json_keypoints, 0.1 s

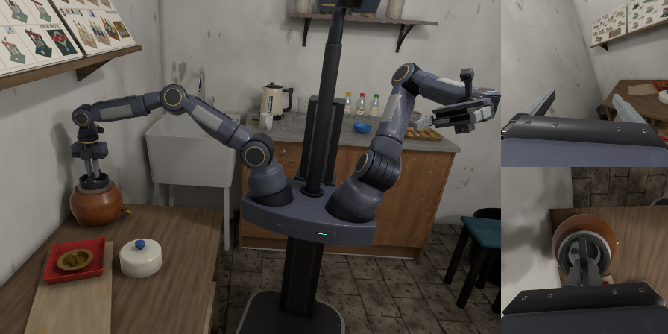R 207 -785 188, 0 0 -100, -31 95 0, 13. L 320 282 567, 83 -55 -7, -53 -74 -41, 110. Base. Camera 1146 65 756, -88 -24 -41, -28 96 6
{"right": {"points": [207.0, -785.0, 307.6, 211.9, -800.7, 187.6, 201.5, -769.4, 187.6]}, "left": {"points": [220.3, 348.1, 575.3, 286.0, 233.7, 540.2, 354.4, 330.4, 593.7]}, "base": [0.0, 0.0, 0.000]}

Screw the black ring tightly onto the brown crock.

{"right": {"points": [207.1, -784.8, 305.6, 205.2, -794.4, 185.6, 208.5, -774.7, 185.7]}, "left": {"points": [220.2, 347.9, 575.5, 285.8, 233.5, 540.4, 354.3, 330.1, 593.9]}}
